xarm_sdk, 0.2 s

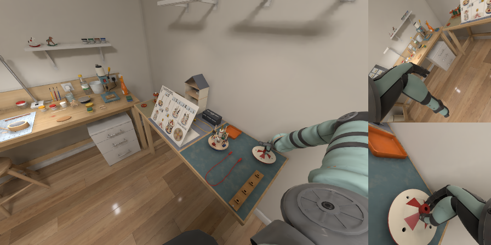R 325 -701 51, 0 0 -100, 54 -84 0, 17, tips 13 22 104, 18 53 105, 3 49 105. L 420 414 325, 0 0 -100, -100 0 0, 81, tips 13 10 103, 18 -89 104, 3 -90 105. Base. Camera 96 -36 653, 71 -33 -63, -40 -91 2
right.set_servo_cartesian([325.3, -701.0, 51.2, 179.8, -0.1, 32.8])
right.set_gripper_position(177)
right.move_thumb(12.6, 21.8, 104.1)
right.move_index(17.9, 53.2, 105.4)
right.move_middle(3.4, 49.0, 104.8)
left.set_servo_cartesian([420.5, 413.9, 325.1, 180.0, 0.1, -90.1])
left.set_gripper_position(850)
left.move_thumb(12.8, 10.4, 103.3)
left.move_index(17.8, -89.1, 104.2)
left.move_middle(3.5, -89.6, 105.2)
base.move(0.0, 0.0, 0.0)

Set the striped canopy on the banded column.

right.set_servo_cartesian([325.3, -701.0, 62.6, 179.9, -0.1, 32.7])
right.set_gripper_position(18)
right.move_thumb(12.7, 24.9, 103.4)
right.move_index(17.9, 49.3, 104.4)
right.move_middle(3.4, 47.7, 104.3)
left.set_servo_cartesian([420.2, 414.4, 325.1, 180.1, 0.1, -90.1])
base.move(-0.1, 0.0, 0.0)
